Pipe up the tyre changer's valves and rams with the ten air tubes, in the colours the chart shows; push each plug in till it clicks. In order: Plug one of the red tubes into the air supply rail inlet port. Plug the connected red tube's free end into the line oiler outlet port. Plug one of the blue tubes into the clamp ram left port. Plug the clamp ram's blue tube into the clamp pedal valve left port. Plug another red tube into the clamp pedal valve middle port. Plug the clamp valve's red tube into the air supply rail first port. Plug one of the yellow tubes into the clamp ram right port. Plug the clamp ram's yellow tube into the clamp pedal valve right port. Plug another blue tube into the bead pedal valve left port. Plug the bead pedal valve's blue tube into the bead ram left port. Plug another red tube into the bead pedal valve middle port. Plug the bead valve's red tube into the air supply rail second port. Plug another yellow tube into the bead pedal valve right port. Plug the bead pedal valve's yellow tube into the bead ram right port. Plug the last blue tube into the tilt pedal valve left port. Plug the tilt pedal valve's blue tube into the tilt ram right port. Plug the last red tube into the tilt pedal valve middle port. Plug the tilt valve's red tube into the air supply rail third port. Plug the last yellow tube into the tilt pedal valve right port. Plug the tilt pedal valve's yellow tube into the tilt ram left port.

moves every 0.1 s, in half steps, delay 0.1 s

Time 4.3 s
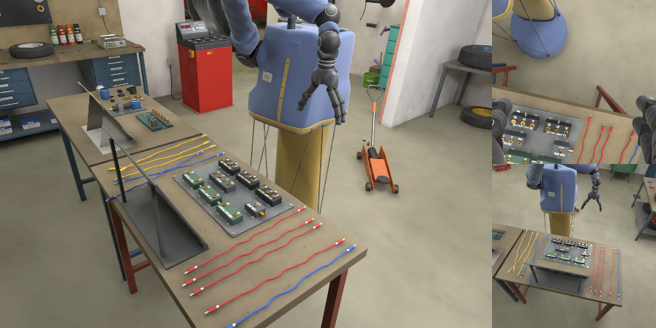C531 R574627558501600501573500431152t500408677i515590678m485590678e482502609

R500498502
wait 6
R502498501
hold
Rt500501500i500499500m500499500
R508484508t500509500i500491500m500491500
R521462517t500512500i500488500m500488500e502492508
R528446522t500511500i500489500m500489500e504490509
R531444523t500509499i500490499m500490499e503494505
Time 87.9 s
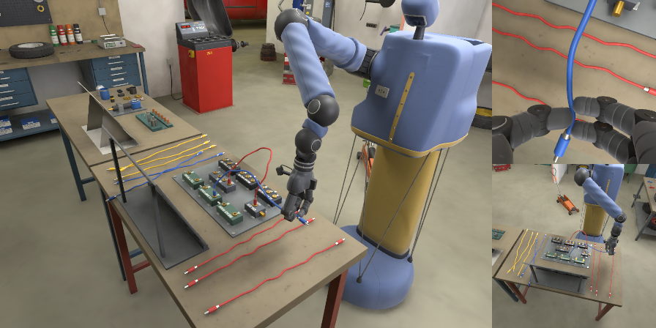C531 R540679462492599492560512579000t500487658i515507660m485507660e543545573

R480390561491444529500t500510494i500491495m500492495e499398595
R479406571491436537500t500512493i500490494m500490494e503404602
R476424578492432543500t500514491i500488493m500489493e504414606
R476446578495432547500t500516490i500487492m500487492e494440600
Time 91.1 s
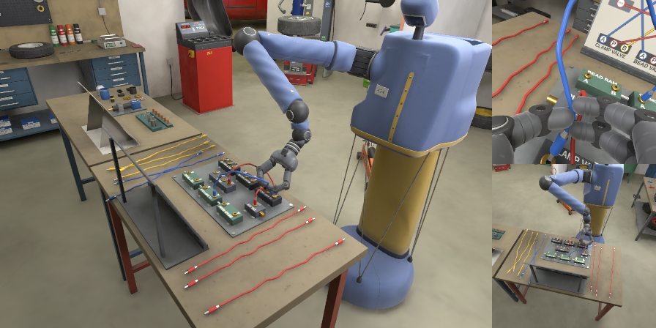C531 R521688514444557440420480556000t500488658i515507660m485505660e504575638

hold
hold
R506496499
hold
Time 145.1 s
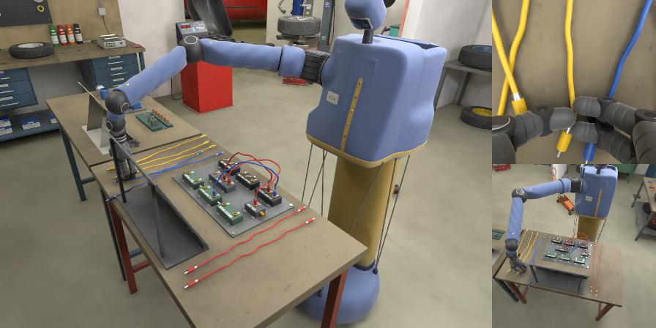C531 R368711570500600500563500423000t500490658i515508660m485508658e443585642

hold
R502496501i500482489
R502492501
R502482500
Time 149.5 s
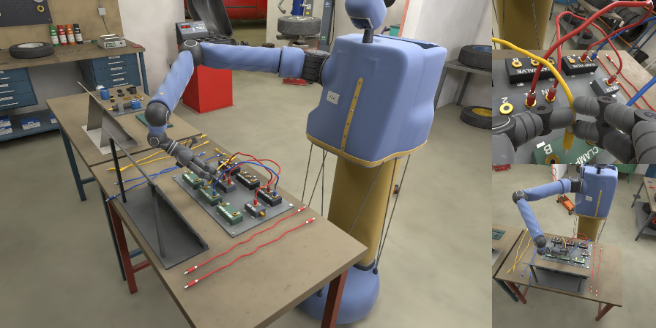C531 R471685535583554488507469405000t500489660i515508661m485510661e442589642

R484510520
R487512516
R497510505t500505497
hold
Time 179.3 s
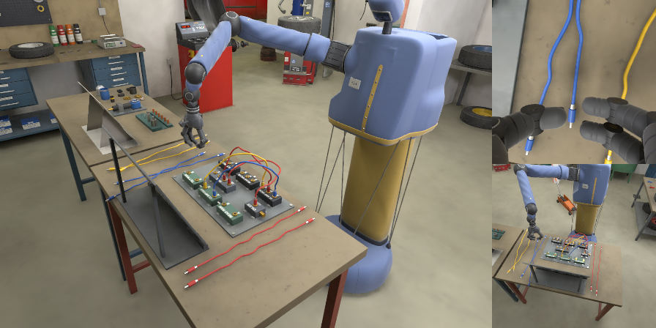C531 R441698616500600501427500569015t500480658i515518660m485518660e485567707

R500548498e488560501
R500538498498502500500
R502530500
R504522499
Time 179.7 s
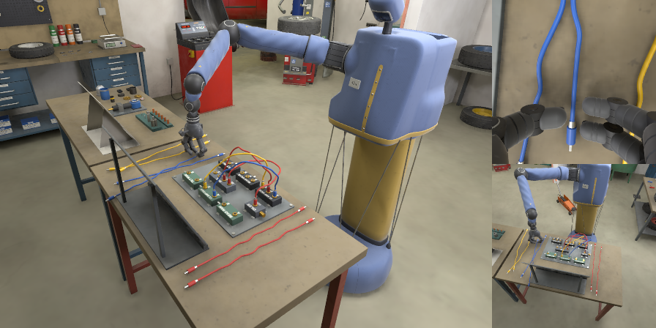C531 R441708616500600500429500571015t500480658i515518660m485518660e483576706

R502510500
R502502500
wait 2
Rt500506500i500495500m500495500
hold
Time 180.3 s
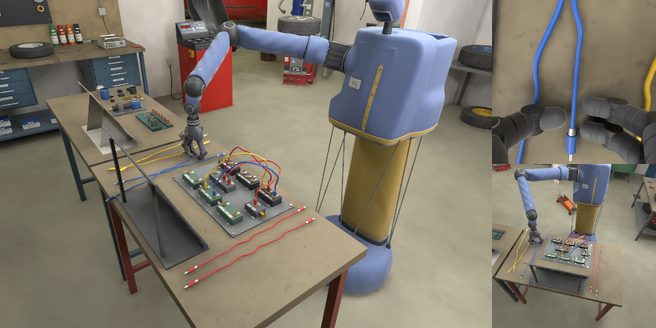C531 R441711615500600500429500571015t500480658i515518660m485518660e482578706

Ri500495500
Rt500504500i500495500m500495500
Rt500503500i500495500m500496500
Rt500503500i500495500m500496500
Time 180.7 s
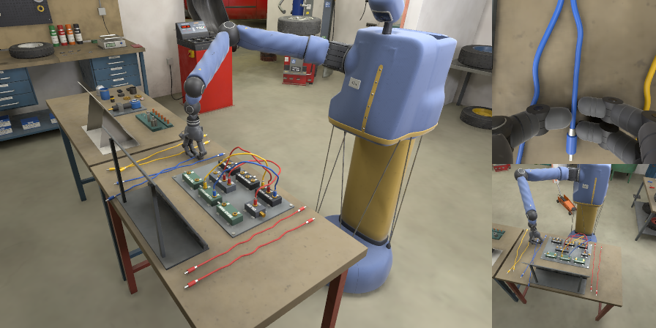C531 R441711615500600500429500571004t500486658i515513660m485513660e482578706

Rt500504500i500495500m500501500
Rt500505500i500494500
Rt500500499i500494499
Ri500497499
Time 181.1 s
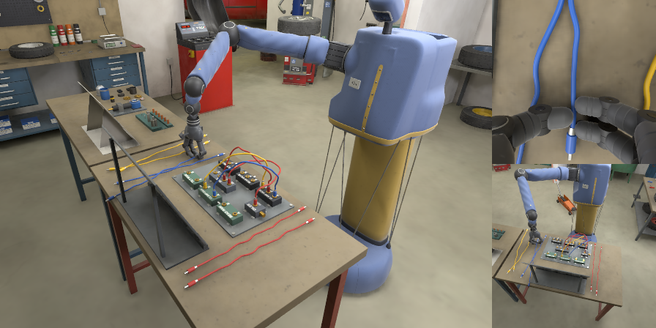C531 R441711615500600500429500571001t500488660i515510661m485513660e482578706

Rt500507495i500494496m500494497
Rt500516491i500489493m500488494
Rt500522485i500484489m500483490
Rt500520486m500484491
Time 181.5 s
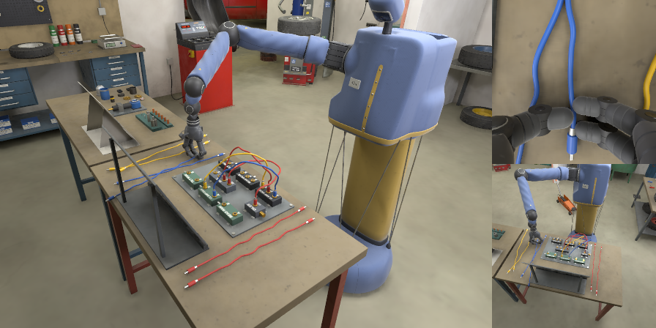C531 R441711615500600500429500571000t500489659i515508660m485511659e482578706

Ri500483489
Rt500519486i500482489
hold
hold
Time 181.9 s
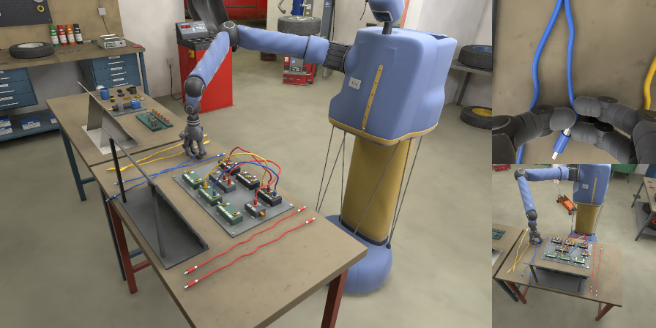C531 R441711615500600500429500571000t500490658i515508660m485507658e482578706

hold
R504496501
R504490501
R502478500
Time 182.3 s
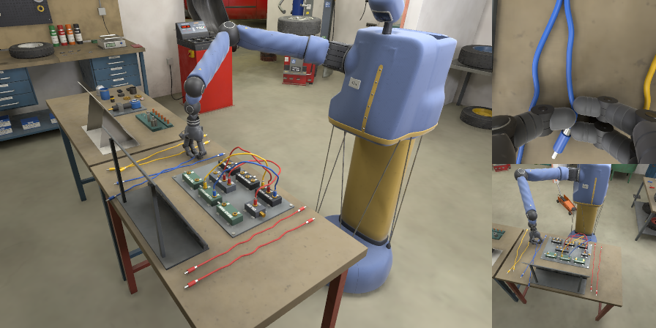C531 R441711615500600500429500571000t500490658i515508660m485507658e482578706

R502464500
R504450499
R504448499t500519486
R504468499
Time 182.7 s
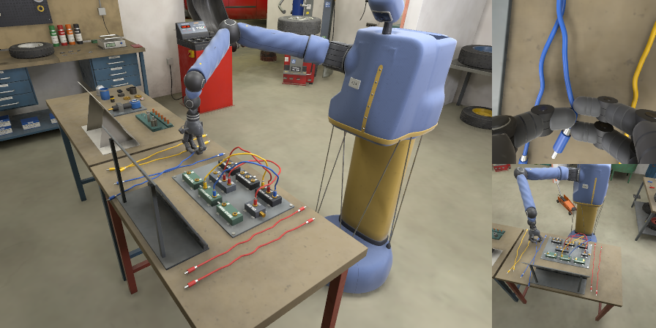C531 R441703615500600499429500571000t500490658i515508660m485507658e483576708

hold
hold
hold
hold
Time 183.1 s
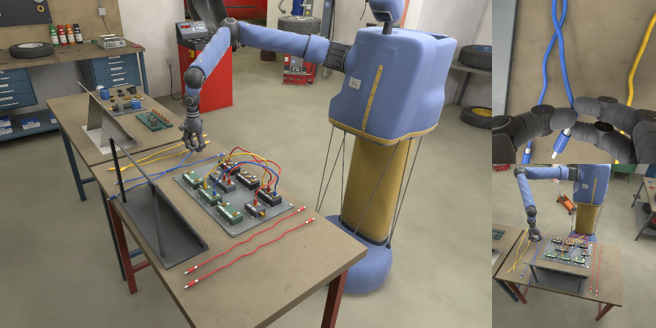C531 R441701615500600500429500571000t500491658i515508660m485507658e483574708

hold
R503462505499500502500
R506426509497500505500
R508394515496502509500e519458545
R511380518495502512500e524456556
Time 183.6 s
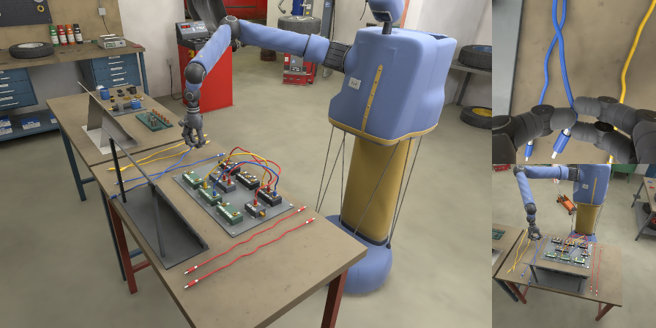C531 R441694616498600498430500571000t500491658i515508660m485507658e485571712

R512372522491502515500m500488493e529460567
R512372524489502515500t500517488i500484490m500490494e532466572
R513372526490502517500t500515489i500485491m500491495e534470572
R511372526490502517500t500516489m500490495e534478572
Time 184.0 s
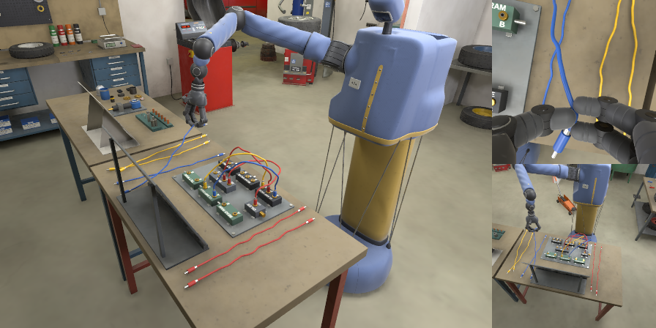C531 R442668621488599492431497572000t500491658i515508661m485507658e491562727

R511372528488502519500i500484491e537482573
R514374530486504520500t500517488m500489494
R516372529486504520500t500516489m500490494
R516374525487502522500e536496563
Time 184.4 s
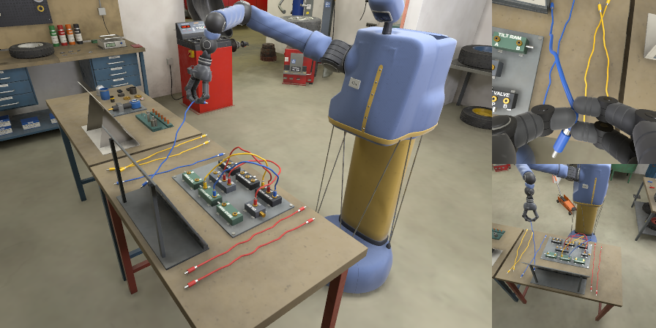C531 R443644626475595484432494573000t500491659i515508661m485507658e500557744

R529378509483502525500t500517488m500489494e535496557
R544392485482504527500e530494546
R557446449483504525500i500483490e517476512
R566504416485504522500t500518487m500488493e499470478
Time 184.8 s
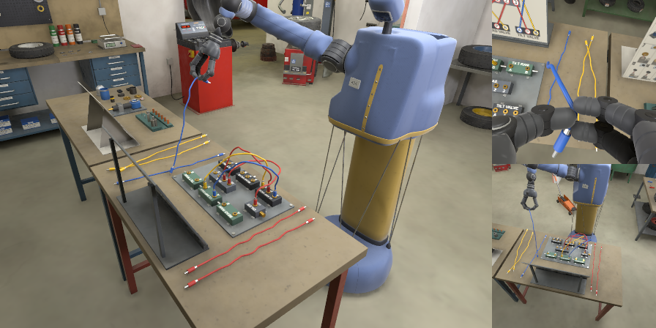C531 R449615628456585472436492576000t500491659i515508661m485507658e507555755

R566546401489502515500i500482489e480476451
R560568403492500510500e469486434
R557576405494500508500t500519486m500487492e463488418
R556574410493500506500i500481488e463490410
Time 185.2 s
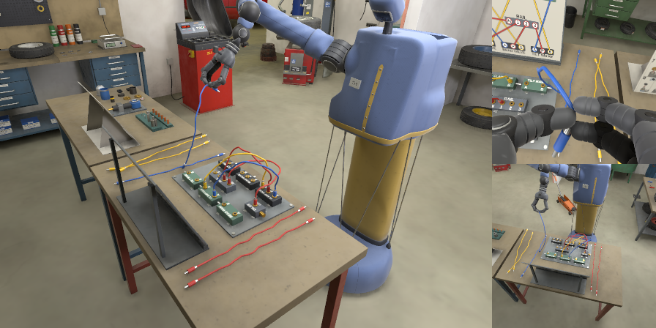C531 R461621609445577467439490578000t500491659i515508661m485507658e504547744

R558574409493500506500t500520485e462492398
R557574407493500506500e461496386
R557574407493500506500e464500373
R557576407494500508500e468504364
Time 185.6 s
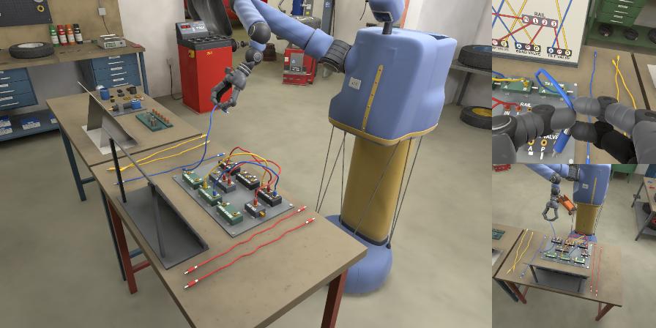C531 R473638590441572464440490579000t500491659i515508661m485507658e496542719

R555574408494500508500e474512354
R557572407493500506500e481518348
R558572409493500506500e488524344
R556576412494500508500e495534340
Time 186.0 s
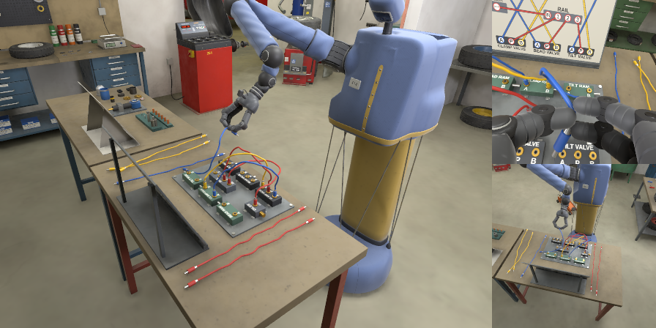C531 R484654569437568462441491580000t500491659i515508661m485507658e491542685

R555578414494500508500e503544340
R550580419492500508500e511552347
R538576439494500508500e510558376
R527572460494500508500
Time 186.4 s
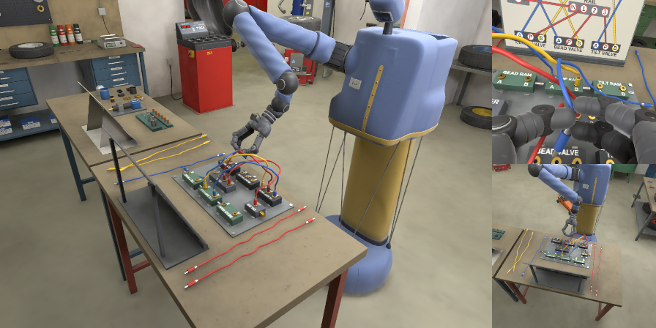C531 R495671551434562459442491581000t500491659i515508661m485507658e493549649

R515562484496500507500
R507548496497500505500
R502524501
Rt500518487i500483489m500488493
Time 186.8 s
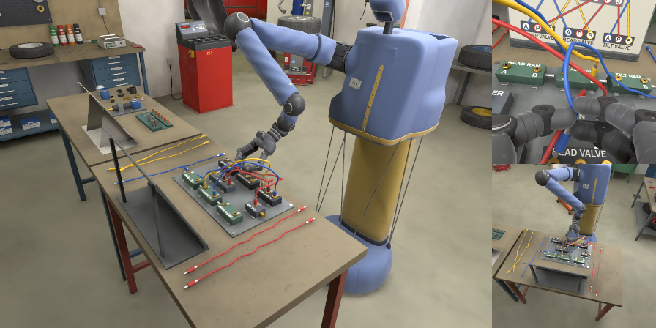C531 R498684546431558457442491581000t500491659i515508661m485507658e494560633

R504498499t500517488i500483490m500489494
Rm500488493
Rt500518487
Rt500516489i500484491m500490494
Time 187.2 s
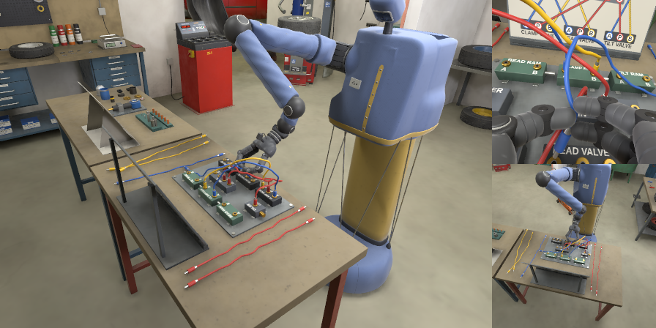C531 R498686546431558457442491581000t500491659i515508661m485507659e494562632

Rt500514490i500486492m500492495
Rt500511492i500488493m500494496
Rt500509494i500490495m500495498
Rt500507496i500492496m500497499
R509504502t500505497i500494497m500499500
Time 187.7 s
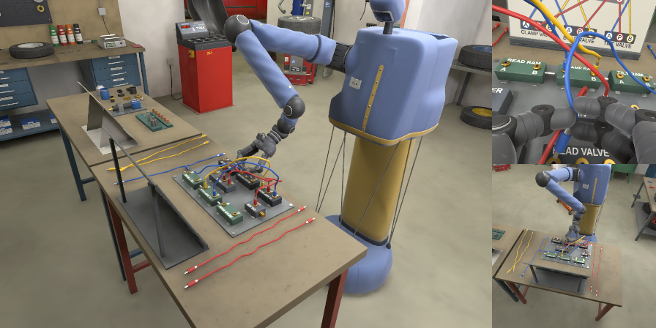C531 R498686546431558457442491581000t500491659i515508661m485507659e494562632

R512508505t500504498i500495498m500499500
R509510504i500495497
R506510500
R504506499m500499499
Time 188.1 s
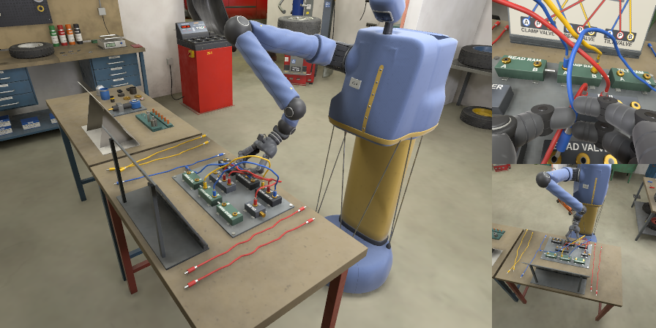C531 R499688546431558457442491581000t500490660i515509662m485508659e494563631

hold
hold
hold
hold
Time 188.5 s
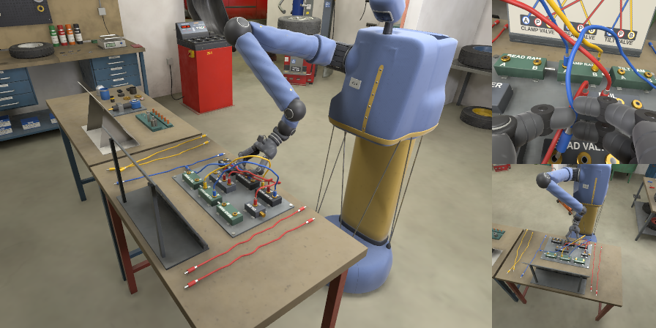C531 R499689546431558457442491581000t500490660i515508661m485509659e494564630

hold
R504498501
hold
hold
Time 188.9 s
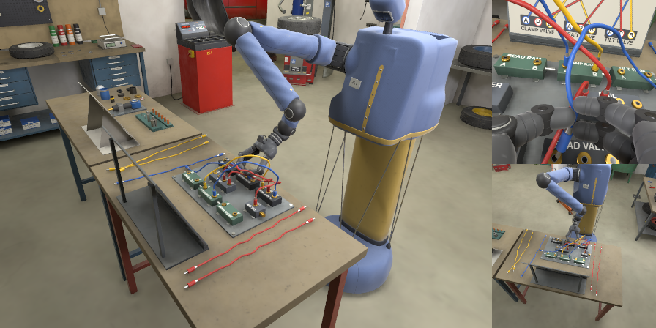C531 R499689546431558457442491581000t500490660i515508661m485509659e494564630

hold
hold
hold
R503504497
R503512495
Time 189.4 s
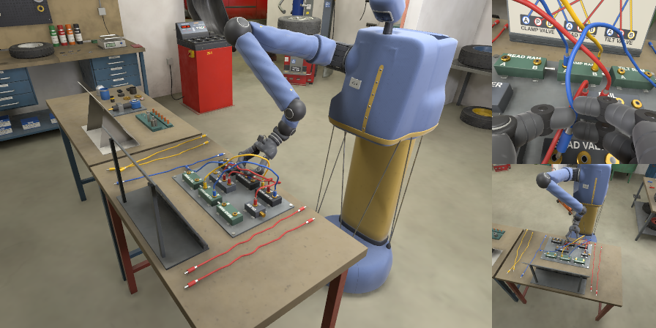C531 R499689546431558457442491581000t500490660i515508661m485509659e494564630

R503512495
R503506497
R504506499t500505497i500494497
R506508500t500505496m500497499
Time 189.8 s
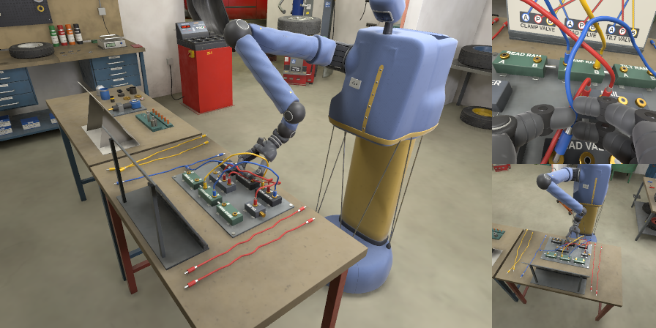C531 R499691546431558457442491581000t500490660i515508661m485509659e494566630

R511506501t500506496
R519502503i500493496m500496499e508500484
R532496504t500507495e525476461
R543490508i500492495m500494497e543456442
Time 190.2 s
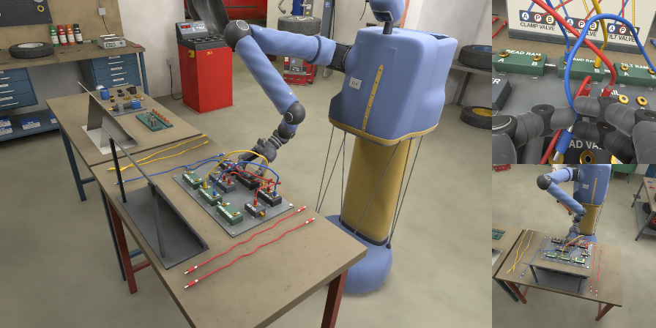C531 R499692546431558457443491581000t500491659i515508662m485511660e495566628

R550488510t500506496e553446433
R548492509500500500500e554452435
R532502504t500503498i500493496m500493497e534478456
R513510503t500504498
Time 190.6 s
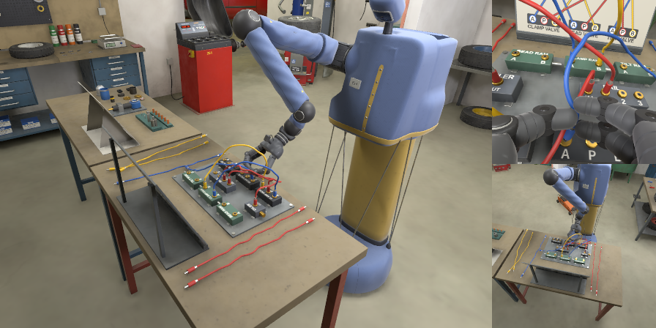C531 R507689547431557456442491581000t500492658i515509661m485512661e505554616

Rt500504498
R500504502
Rt500505497i500493496
Ri500492496m500494497
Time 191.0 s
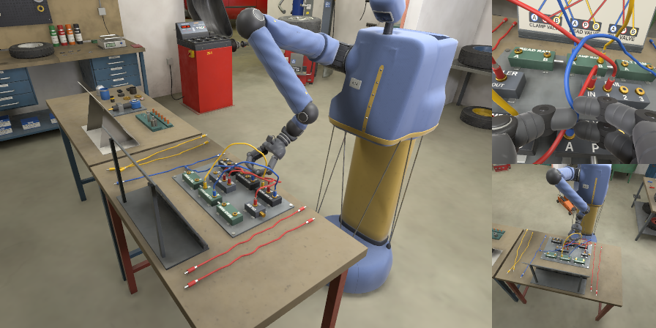C531 R508690548431557456442492581000t500492658i515508661m485511661e507553613

R504504501t500506497m500493497
R504510501m500493496
R504518501t500507496i500491495
R504522499m500492496
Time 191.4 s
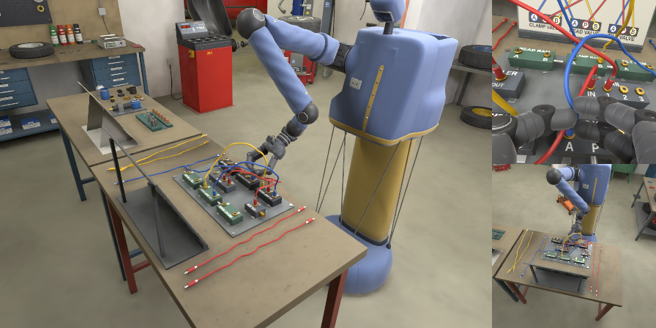C531 R508690548430557457442491581000t500492658i515508661m485511661e507553613

R504524499t500505497i500493496m500494497
R504528499t500503499i500495497m500496499
R504530499i500495498
R504530501
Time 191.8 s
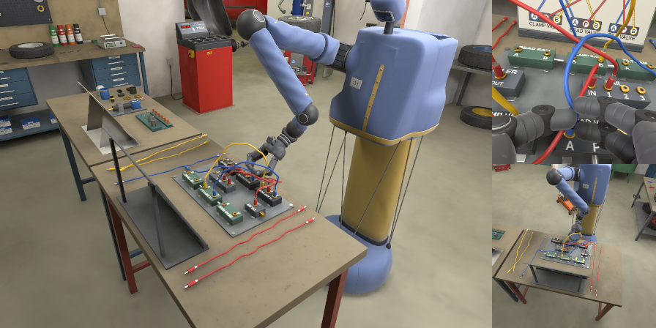C531 R508691547430557457442491581000t500492657i515508661m485512659e507555612

Rt500502500
hold
hold
R504520501t500501500i500496498m500496500
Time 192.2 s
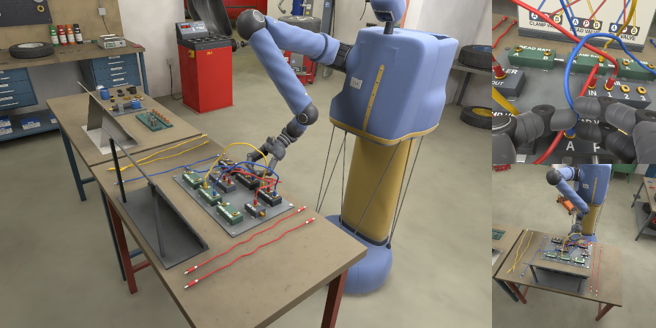C531 R508691547430557457442491581000t500492657i515508660m485512659e507555613

R504510501t500496501i500502499m500500501
R504506501t500491502i500508500m500505501
R505502503t500490502i500510500m500506501
R512496507t500490502i500512502m500506501
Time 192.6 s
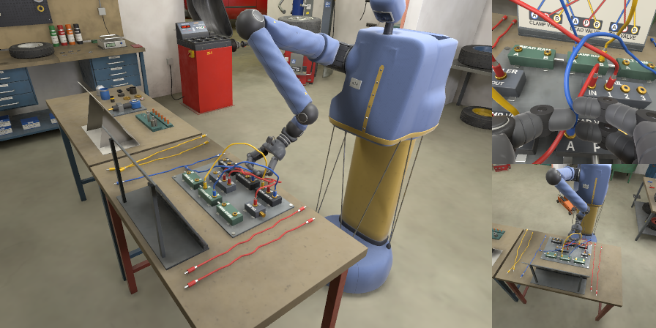C531 R508691547431558457442491581000t500489657i515508658m485513659e507554613

R517486510t500495501i500512504e512488489
R521476509i500509503m500501500e530464478
R523470509i500502501e543446473
R524458504i500498500e536446487
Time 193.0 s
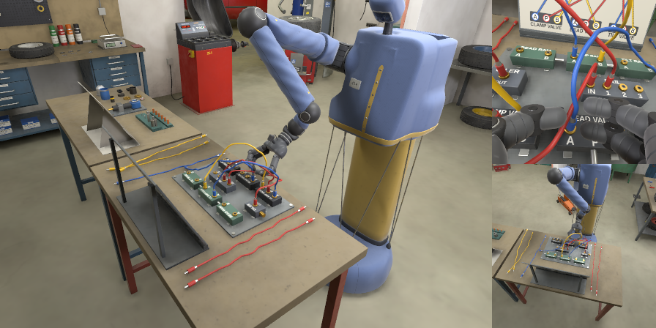C531 R510689549431558456442492581017t500480659i515521661m485518660e511550610

R520450499t500501500i500496499e520454505
R512466499
hold
R501498498
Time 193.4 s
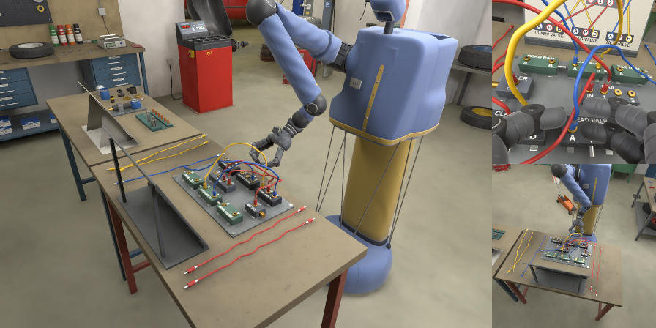C531 R514681549431557456442491581016t500480659i515519660m485518660e517540609

hold
hold
hold
R510466506503504487500
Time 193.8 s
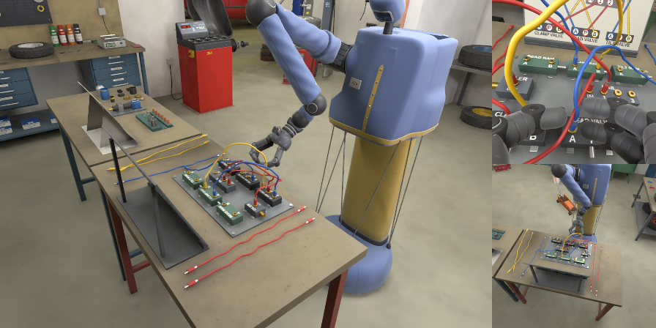C531 R514680549431557457442492581015t500481659i515518660m485518660e517540609

R517430510505510472500
R519394512502516460500e460418669
R519378512499522455500e471422672
R514370507489532455500e486434652
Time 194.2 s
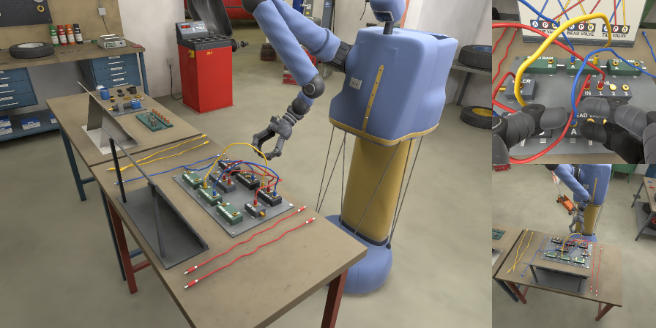C531 R516668551438569463448499585015t500481659i515518660m485518660e512528629

R505376503480544460500e492450626
R485404506474556461500e487478604
R466434511470564462500e476502593
R451460516468570463500e469520582
